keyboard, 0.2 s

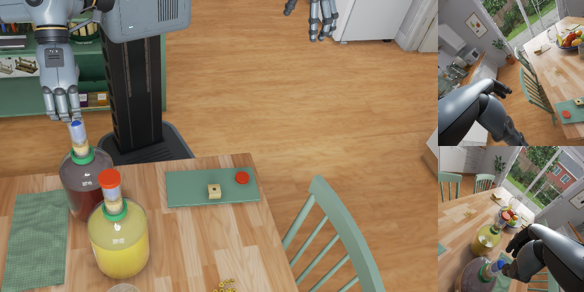R -255 580 618, 0 100 1, 22 1 -98, 23, tips 16 27 124, 25 67 125, 6 66 125, -14 67 121. L 243 466 846, 0 100 0, -49 0 87, 96, tips 17 13 122, 29 -106 123, 6 -107 125, -18 -107 121. Camera 939, 7 73 68, 100 -9 0

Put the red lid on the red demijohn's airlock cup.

R> d6 r19 w2 z11 thumb 0 -6 0 index 1 7 0 middle 0 8 0 ring -1 8 0
